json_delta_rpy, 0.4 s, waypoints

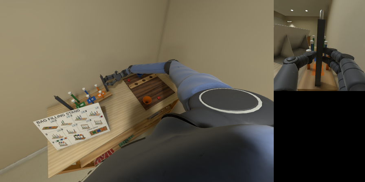R 832 -97 161, -11 99 -1, 99 11 -1, 14, tips 0 -19 176, 15 18 178, -15 18 178. Base. Head -31 53. Camera 121 -46 867, 51 -31 -80, -52 -85 0

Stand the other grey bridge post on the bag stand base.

{"arm": {"position": {"x": 0.0, "y": 0.0, "z": 0.1}, "grip": 0.10, "thumb": {"thumb_x": 0.0, "thumb_y": -1.9, "thumb_z": 0.2}, "index": {"index_x": 0.0, "index_y": 1.7, "index_z": 0.2}, "middle": {"middle_x": 0.0, "middle_y": 1.7, "middle_z": 0.1}}}
